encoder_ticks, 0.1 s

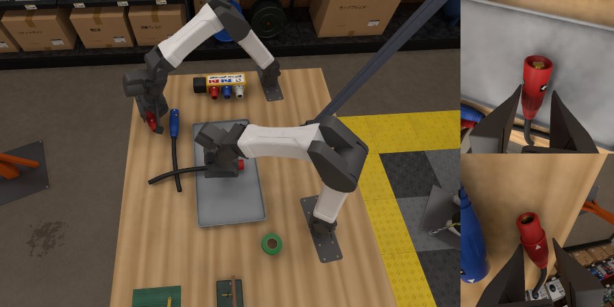R joints 15 34 82 46 109 90, 534 -183 877, 35 -24 -90, 92 25 29, 47. L joints 40 9 117 37 87 34, 295 61 880, 20 -24 -95, 12 97 -22, 48. Camera 378 457 1700, -10 -47 -87, -98 19 1
2224,2440,2986,2572,3286,3073,47,2499,2149,3377,2466,3034,2438,48

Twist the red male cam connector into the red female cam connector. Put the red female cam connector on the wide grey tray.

2223,2446,2989,2561,3286,3072,47,2499,2160,3382,2452,3034,2438,48
